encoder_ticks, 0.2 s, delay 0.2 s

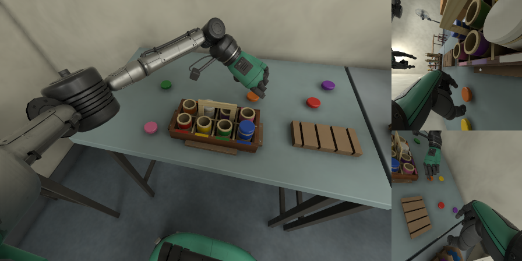R joints 165 77 -147 112 -81 53 172, 519 -320 189, 10 -13 -99, 81 58 0, 30, tips 15 16 124, 15 78 126, 7 44 74, -10 40 66, -21 39 59. L joints 79 18 -68 61 108 -66 -113, 617 -39 39, 44 -37 -82, 65 76 0, 30, tips 15 -15 124, 15 -78 126, 6 -43 74, -9 -40 66, -22 -39 60. Torso joints 192. Base. Camera 159 20 428, 55 18 -81, 24 -97 -5
3924,2920,377,3327,1124,2654,4006,30,15,16,124,15,78,126,7,44,74,-10,40,66,-21,39,59,2946,2254,1275,2738,3272,1299,759,30,15,-15,124,15,-78,126,6,-43,74,-9,-40,66,-22,-39,60,192,0,0,2048

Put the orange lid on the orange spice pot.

3923,2920,377,3327,1124,2654,4006,30,15,15,124,15,78,126,7,44,74,-10,40,66,-21,39,59,2939,2259,1274,2746,3268,1305,761,30,15,-15,124,15,-79,126,6,-44,74,-9,-40,66,-21,-39,60,192,0,0,2048
